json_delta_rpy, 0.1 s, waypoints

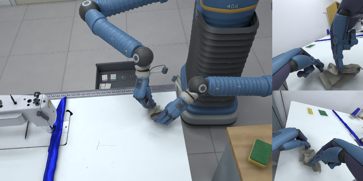R 645 -430 156, 3 39 -92, 79 -57 -22, 0, tips 17 35 144, 16 49 141, 6 37 69, -9 36 58. L 708 -405 121, 6 -58 -81, -85 40 -34, 0, tips 26 -54 139, 16 -41 140, 6 -35 77, -9 -32 66. Camera 1383 -429 1148, -64 -6 -77, -3 100 -5

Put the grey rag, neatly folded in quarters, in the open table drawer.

{"right": {"position": {"x": 6.4, "y": -10.8, "z": 15.5}, "rotation": {"roll": 0.1, "pitch": 8.2, "yaw": -4.3}, "thumb": {"thumb_x": -0.3, "thumb_y": 13.4, "thumb_z": -2.2}, "index": {"index_x": 1.6, "index_y": -10.9, "index_z": -4.9}, "middle": {"middle_x": -0.1, "middle_y": 0.0, "middle_z": -2.0}, "ring": {"ring_x": 0.0, "ring_y": 0.0, "ring_z": -0.1}}, "left": {"position": {"x": -0.2, "y": 0.2, "z": -3.0}, "rotation": {"roll": -0.1, "pitch": -0.4, "yaw": -0.3}, "thumb": {"thumb_x": -4.0, "thumb_y": -29.7, "thumb_z": -11.9}, "index": {"index_x": 5.0, "index_y": 30.6, "index_z": -20.1}, "middle": {"middle_x": 0.3, "middle_y": -0.1, "middle_z": -5.1}, "ring": {"ring_x": 0.0, "ring_y": -1.0, "ring_z": -4.0}}}
